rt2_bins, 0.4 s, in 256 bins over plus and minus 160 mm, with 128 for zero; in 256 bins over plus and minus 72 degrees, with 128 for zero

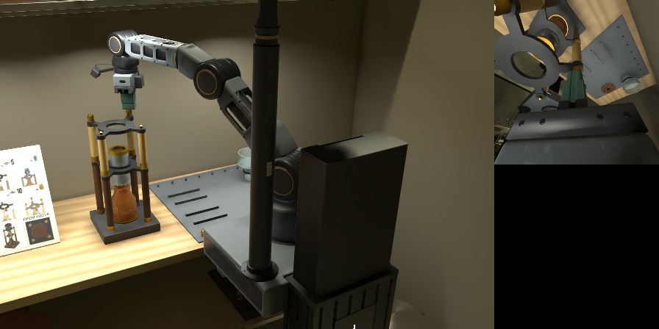R 572 243 377, 0 0 -100, 83 -56 0, 0. Base. Camera -929 735 880, 78 -47 -41, -51 -86 2

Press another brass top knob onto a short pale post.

0 129 128 121 129 128 128 254 128 128 128
